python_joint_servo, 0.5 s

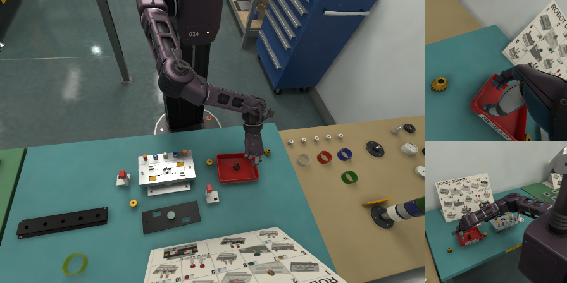R joints 80 7 -105 77 44 -71 94, 574 52 61, 0 0 -100, 99 -16 0, 37, tips 13 14 104, 20 64 105, 6 64 105, -9 34 56, -18 33 50. Torso joints 691. Base. Camera 831 -291 749, -45 28 -85, 37 92 10
arm.servo_j([1.397, 0.126, -1.827, 1.351, 0.776, -1.236, 1.645])
arm.gripper.move(0.037)
arm.move_thumb(0.013, 0.014, 0.104)
arm.move_index(0.020, 0.064, 0.105)
arm.move_middle(0.006, 0.064, 0.105)
arm.move_ring(-0.009, 0.034, 0.056)
arm.move_little(-0.018, 0.033, 0.050)
torso.move(0.691)
base.move(0.000, 0.000, 0.000)

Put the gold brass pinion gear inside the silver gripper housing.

arm.servo_j([1.292, -0.132, -1.703, 1.085, 0.709, -1.281, 1.536])
arm.move_index(0.019, 0.064, 0.105)
arm.move_ring(-0.009, 0.033, 0.056)
